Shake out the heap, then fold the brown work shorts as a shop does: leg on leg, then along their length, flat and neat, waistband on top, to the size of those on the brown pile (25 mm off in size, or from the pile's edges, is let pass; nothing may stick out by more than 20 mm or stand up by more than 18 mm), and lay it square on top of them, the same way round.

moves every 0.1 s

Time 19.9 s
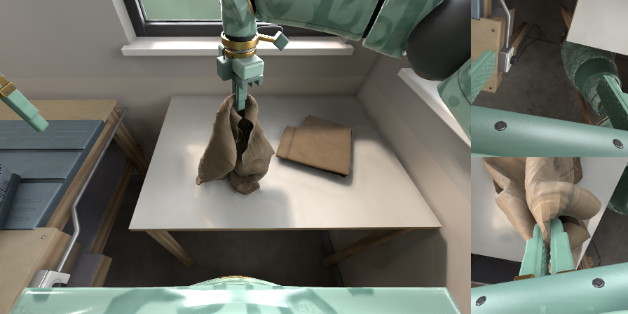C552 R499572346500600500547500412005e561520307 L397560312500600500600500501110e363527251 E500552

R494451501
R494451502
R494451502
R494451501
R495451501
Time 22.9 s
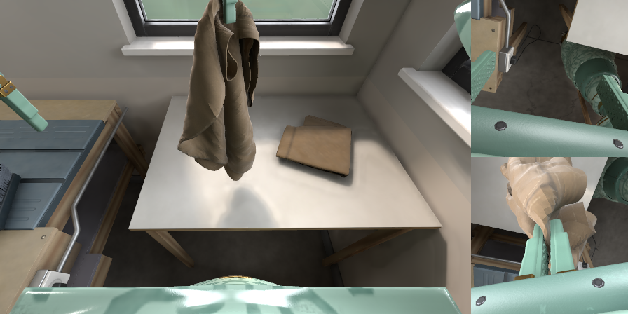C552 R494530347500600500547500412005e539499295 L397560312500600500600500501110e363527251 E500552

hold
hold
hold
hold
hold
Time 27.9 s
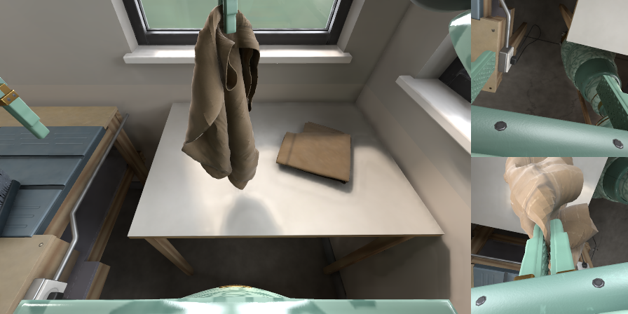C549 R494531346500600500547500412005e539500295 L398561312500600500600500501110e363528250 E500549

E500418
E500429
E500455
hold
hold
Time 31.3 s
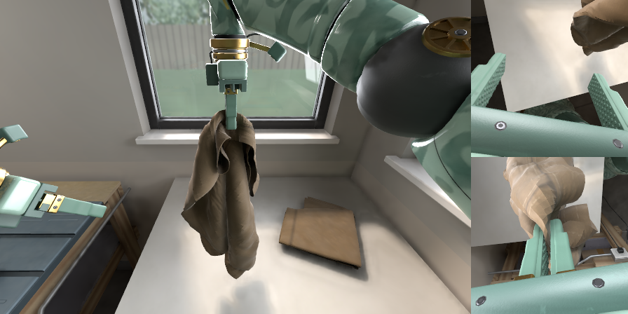C530 R495539345500600500510500400005e539508292 L428569318540576552590480460090e360544234 E500530

R501498500500509500500 L523498504514508492500
R501498501500509500500 L523498504514507492497
R501499501501508500500 L523498505514507492500
R501499500501508500500 L523497505514508493497
R502499500500509500500 L524498504514508493500
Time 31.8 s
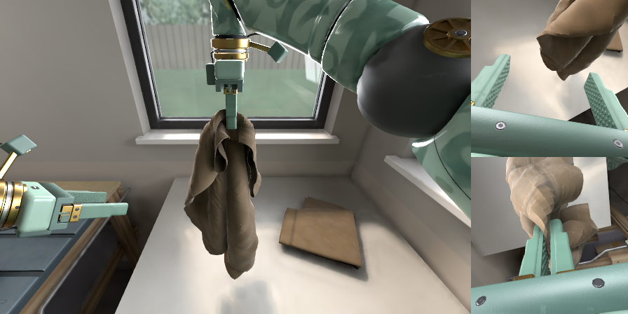C530 R495539345500600500494500400005e539508292 L440569321557554562580481443081e360546232 E500530

R502499500500509501500 L524497504514507492500
R501499500500509500500 L523497504514507492500
R501499500500509500500 L523497503515507492495
R500499500500508500500 L522497503515507492500
R501499501500508500500 L521496503514507493497
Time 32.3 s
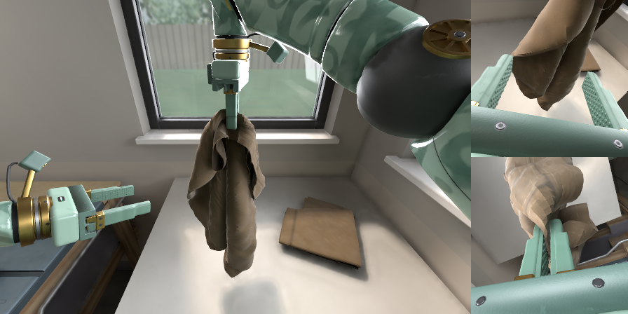C530 R496539346500600500479500402005e539508292 L452568323571529565570488429076e360547237 E500530

R501499500500508500500 L519496503513507494500
R501499500500507500500 L517497502511506495500
R501498500500506500500 L516498501510506496497
R501498500500506500500 L517498501511506496500
R501499499501506500500 L517498501511506495500
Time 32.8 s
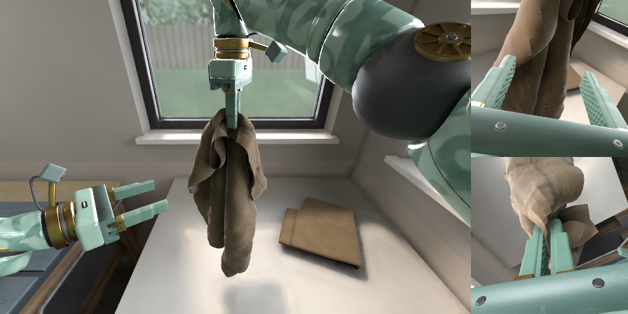C530 R496539346500600500467500406005e538509292 L462567324580509559560496420070e362554244 E500530

R501499499501505500500 L514498501509505495500
R501499500500503501500
L502499500502500499500
hold
hold
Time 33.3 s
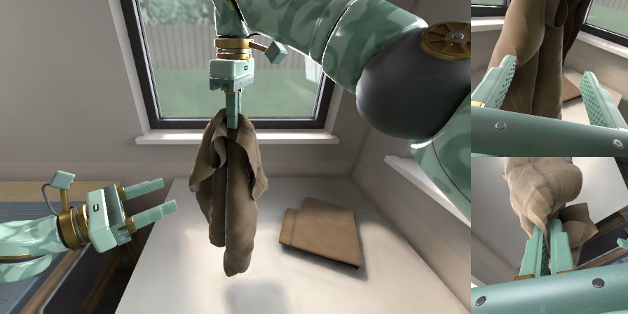C530 R496539346499600500463500407005e539509293 L465566324582500557557500418070e364563246 E500530

hold
hold
hold
L501499499
hold
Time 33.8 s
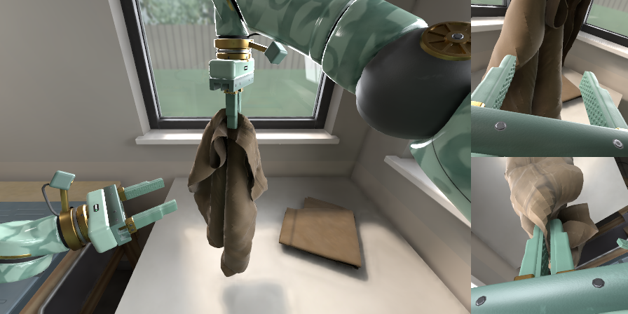C530 R496539346499600500463500407005e539509292 L465566324582500557557500418070e364563246 E500530

hold
L500499499
hold
hold
hold
hold
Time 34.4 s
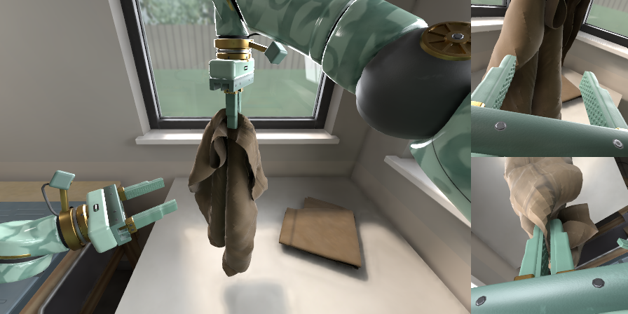C530 R496539346499600500463500407005e539509293 L465566324582500557557500418070e364563246 E500530

hold
hold
hold
hold
hold
hold
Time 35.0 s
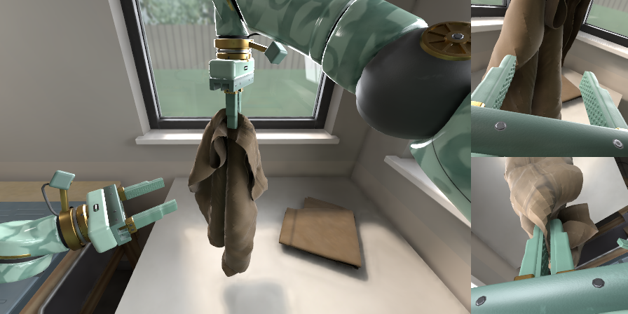C530 R496539346499600500463500407005e539509292 L465566324582500557557500418070e364563246 E500530

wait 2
L502499500500499500491
L511494506500494500500e505504514
L522488511500489500487e511508529
L528485514501487500500e517512539
L529485514501486500492
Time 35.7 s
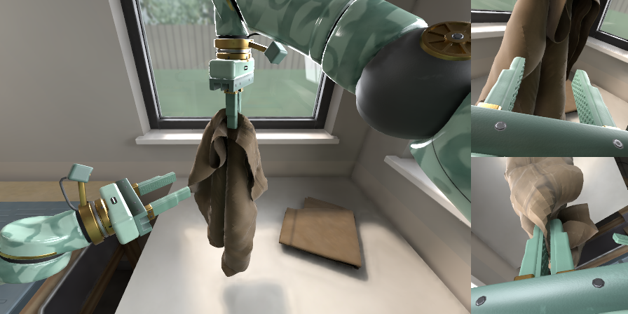C530 R496539346499600500463500407005e539509292 L473562328574500567567500426052e368566256 E500530

L528485514500486500500
L526486512500487500500
L517491507500492500500
hold
hold
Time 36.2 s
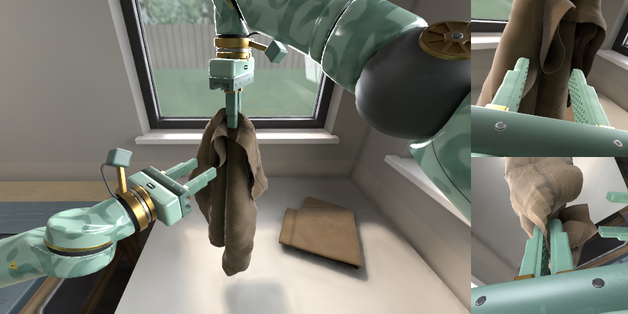C530 R496539346499600500463500407005e538509292 L483557333562500578578500438044e380573272 E500530

hold
hold
hold
hold
hold
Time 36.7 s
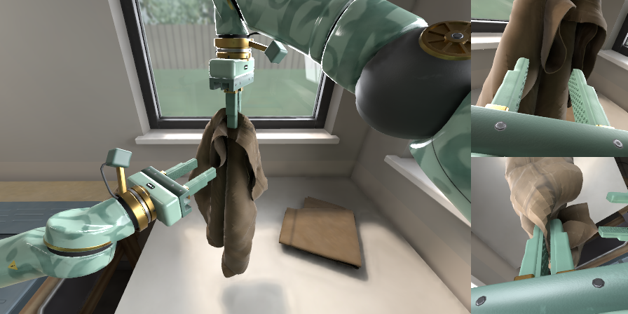C530 R496539346499600500463500407005e539509292 L483557333562500578578500438044e380573272 E500530

hold
hold
hold
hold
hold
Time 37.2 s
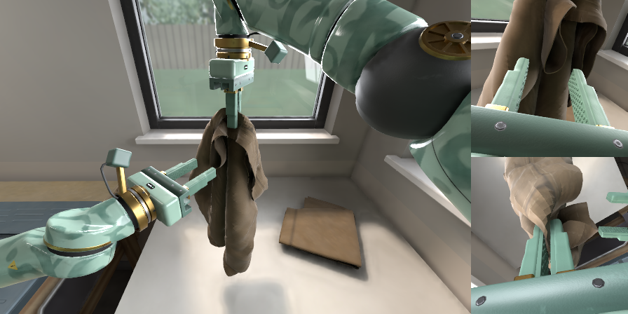C530 R496539346499600500463500407005e539509292 L483557333562500578578500438044e380573272 E500530

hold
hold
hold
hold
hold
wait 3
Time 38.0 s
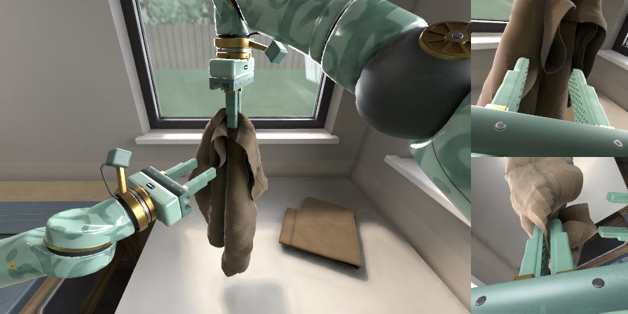C530 R496539346499600500463500407005e539509292 L483557333562500578578500438044e380573272 E500530

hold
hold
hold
L507500507
L513500516
L516500520
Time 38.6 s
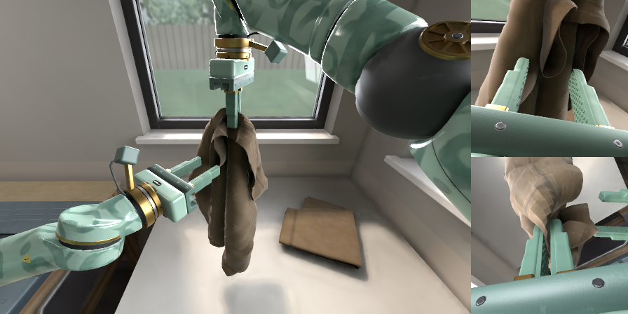C530 R496539346500600500463500407005e539509293 L486557337562500578578500438044e383574275 E500530

L516500520500499500500
L515500519
L514500518
L509500511
hold
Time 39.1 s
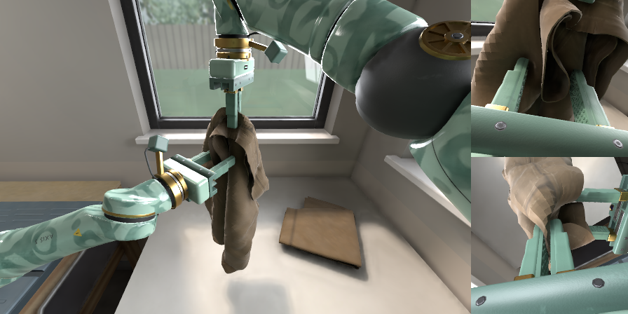C530 R496539346499600500463500407005e539509292 L493557346561500579579500439044e391575282 E500530

hold
L499499498500500500489
hold
hold
hold
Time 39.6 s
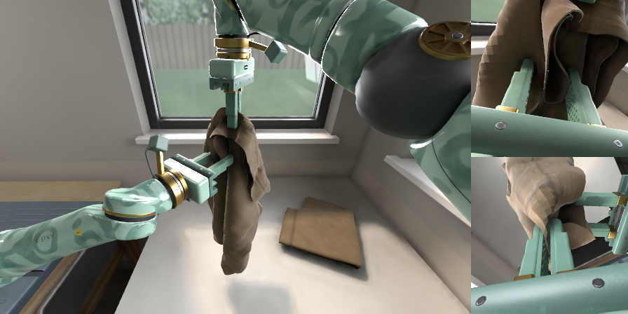C530 R496539346499600500463500407005e539509292 L493557346561500579579500439034e391575282 E500530

hold
hold
hold
hold
hold
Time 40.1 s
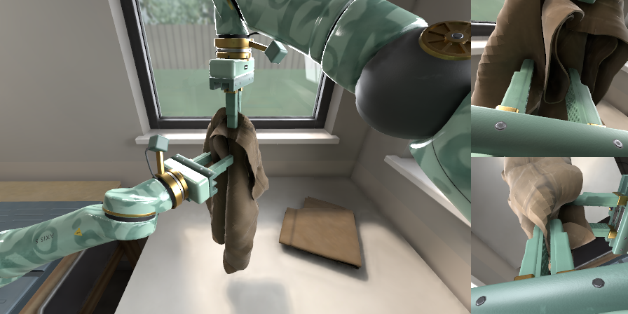C530 R496539346499600500463500407005e539509292 L493557346561500579579500439034e391575282 E500530

hold
hold
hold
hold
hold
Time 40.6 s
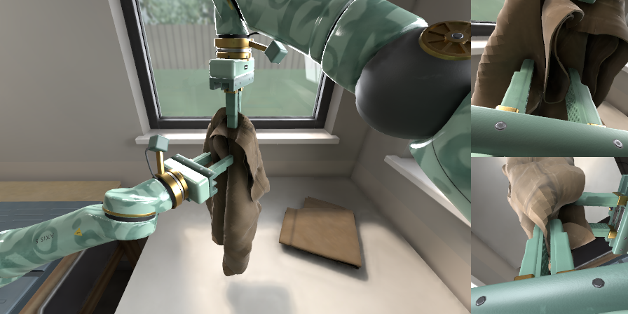C530 R496539346499600500463500407005e539509292 L493557346561500579579500439034e391575282 E500530

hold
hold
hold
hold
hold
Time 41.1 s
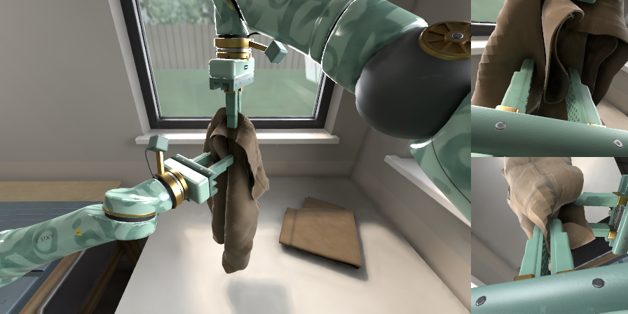C530 R496539346499600500463500407005e539509292 L493557346561500579579500439034e391575282 E500530

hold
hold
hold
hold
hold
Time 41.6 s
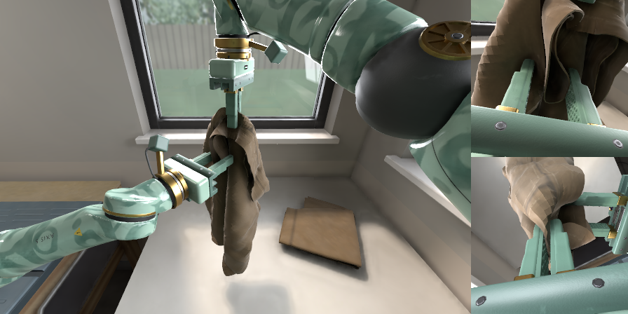C530 R496539346499600500463500407005e539509292 L493557346561500579579500439034e391575282 E500530

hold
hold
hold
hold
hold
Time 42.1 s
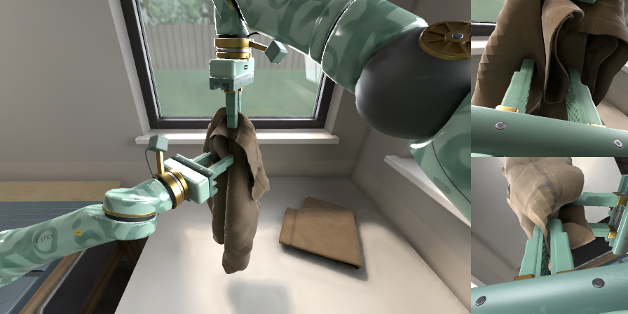C530 R496539346499600500463500407005e539509292 L493557346561500579579500439034e391575282 E500530

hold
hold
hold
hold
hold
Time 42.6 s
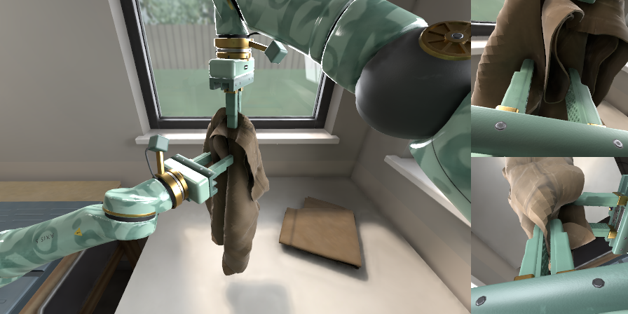C530 R496539346499600500463500407005e539509292 L493557346561500579579500439034e391575282 E500530

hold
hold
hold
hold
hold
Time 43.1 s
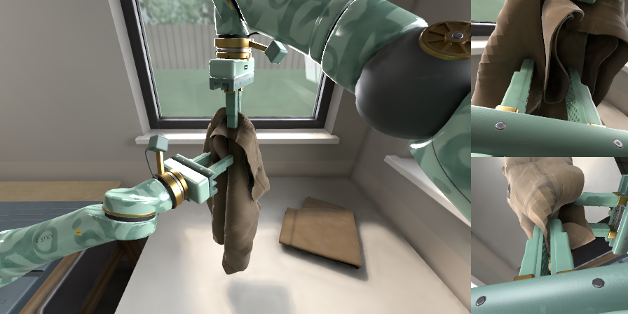C530 R496539346499600500463500407005e539509292 L493557346561500579579500439034e391575282 E500530

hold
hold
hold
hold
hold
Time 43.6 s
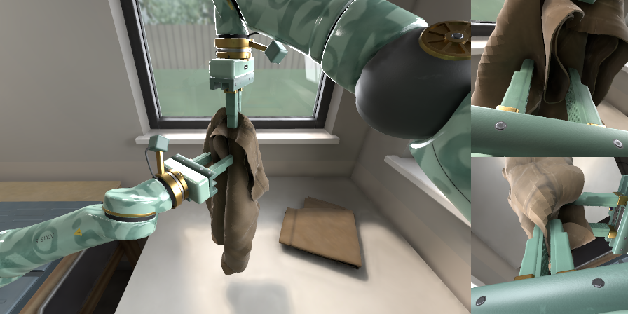C530 R496539346499600500463500407005e539509292 L493557346561500579579500439034e391575282 E500530

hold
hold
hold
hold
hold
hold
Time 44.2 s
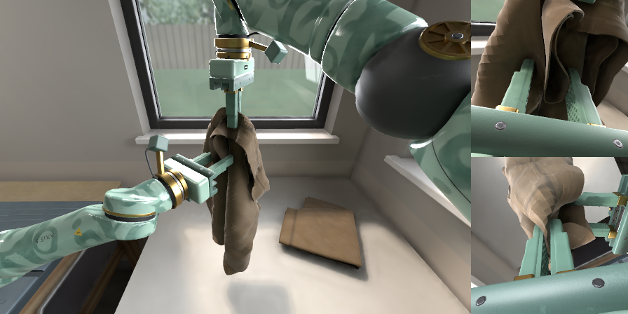C530 R496539346499600500463500407005e539509292 L493557346561500579579500439034e391575282 E500530

L501499499500500500490
Le499496501
L500500499500500500497
L500500500
hold
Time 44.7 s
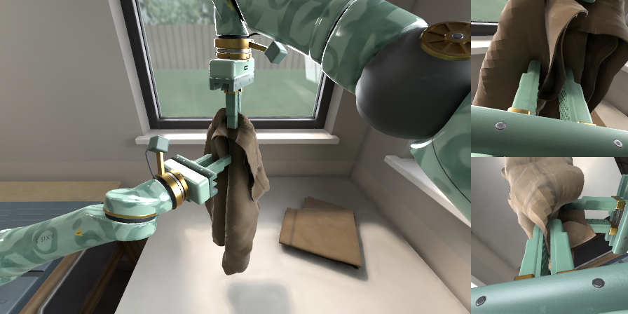C530 R496539346499600500463500407005e539509292 L493558346561500579579500439021e391575283 E500530

hold
L500499499501500500490
hold
hold
hold
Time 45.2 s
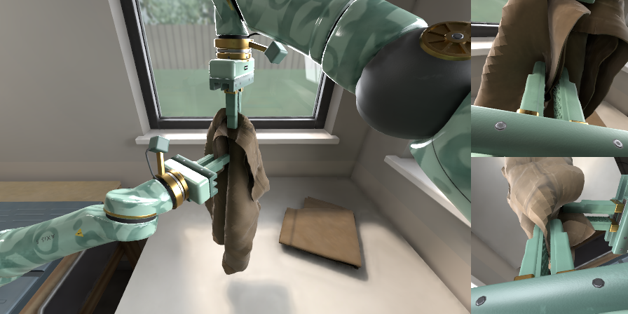C530 R496539346499600500463500407005e539509292 L493558346561500579579500439011e391575283 E500530

L500500499500500500495
L500499499500500500495
hold
hold
hold
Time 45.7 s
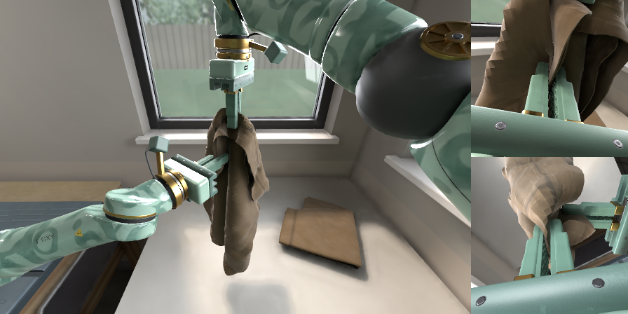C530 R496539346499600500463500407005e539509292 L493557346561500579579500439005e391575282 E500530

L501500499500500500490
hold
hold
hold
hold
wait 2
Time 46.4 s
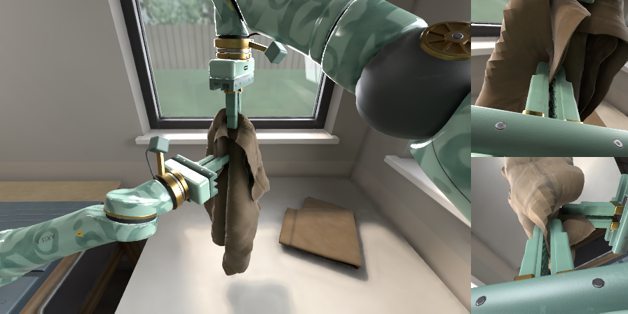C530 R496539346499600500463500407005e539509292 L493558346561500579579500439005e391575283 E500530

hold
hold
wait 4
L497497500504499507500
L493494501508498514500
L492492501510498517500
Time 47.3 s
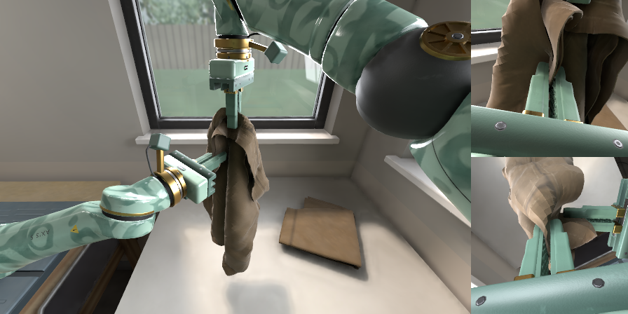C530 R496539346499600500463500407005e539509292 L491556346560502580579515441005e390572283 E500530

L492493500510498517500
L492493500510497517500
L492492500510497517500
L493492500510498517500
L493492500510498516500e494482500
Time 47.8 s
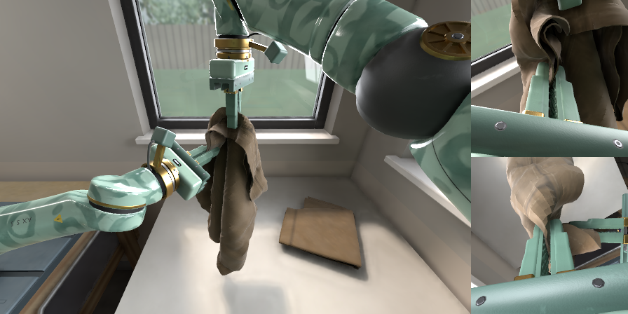C530 R496539346499600500463500407005e539509292 L488553346556505583571548449004e387563284 E500530

L492492501510497517500e496481501
L492492501510497517500e496483500
L492492500510498517500e496485499
L492492500511498516500e496486498
L492493500510498517500
